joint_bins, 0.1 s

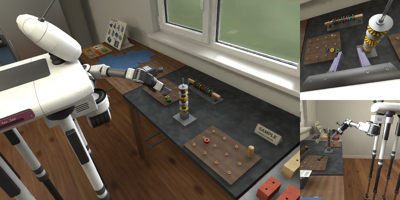R joints -88 97 76 144 116 73 -69, 669 89 209, 70 8 -71, 11 -99 0, 44. Torso joints 680. Base. Camera 167 -838 902, 31 75 -58, 88 -47 -13

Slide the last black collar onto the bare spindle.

125 124 137 121 136 125 132 102 128 128 128 128
